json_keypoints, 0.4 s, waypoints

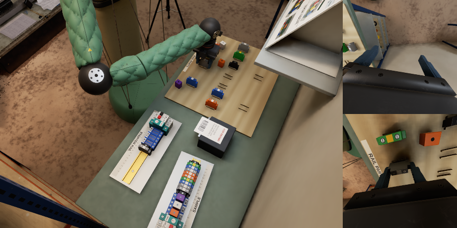R 576 37 40, 0 0 -100, 95 32 0, 53. L 498 548 253, 0 0 -100, 0 100 0, 110. Base. Camera 1075 -625 953, -37 34 -86, 67 74 0
{"right": {"points": [576.3, 37.7, 159.7, 541.5, 25.8, 39.8, 610.3, 49.2, 39.5]}, "left": {"points": [498.5, 548.6, 373.0, 497.9, 613.2, 252.7, 498.5, 483.2, 253.2]}, "base": [0.0, 0.0, 0.000]}

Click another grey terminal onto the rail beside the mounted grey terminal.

{"right": {"points": [588.8, 0.4, 208.1, 558.8, -10.0, 88.3, 618.1, 10.2, 88.0]}, "left": {"points": [498.5, 548.8, 372.8, 497.9, 613.4, 252.7, 498.5, 483.4, 253.0]}}
